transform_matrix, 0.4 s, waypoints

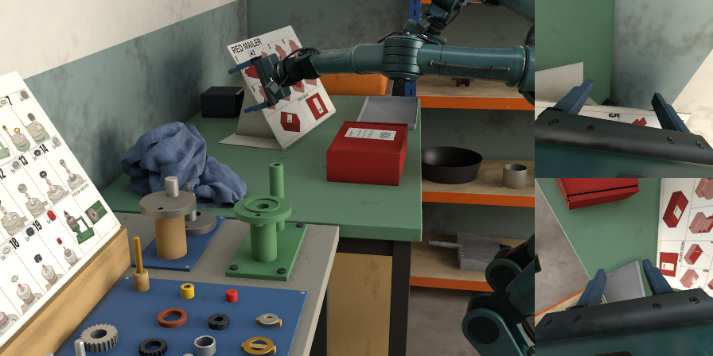R 459 -40 186, 46 12 -88, 85 21 48, 60. L 805 206 156, 92 3 -38, 38 3 93, 96. Base. Camera -73 1622 523, 47 -82 -34, -87 -49 -3
right matrix: -0.243 0.852 0.463 0.459 0.970 0.213 0.117 -0.040 0.001 0.477 -0.879 0.186; gripper: 0.060
left matrix: -0.041 0.379 0.925 0.805 0.999 0.025 0.033 0.206 -0.011 0.925 -0.380 0.156; gripper: 0.096
base: 0.000 0.000 0.000

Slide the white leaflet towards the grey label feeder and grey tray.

right matrix: -0.243 0.853 0.463 0.460 0.970 0.213 0.118 -0.040 0.002 0.477 -0.879 0.186
left matrix: -0.027 0.382 0.924 0.805 0.999 -0.008 0.032 0.161 0.019 0.924 -0.381 0.155
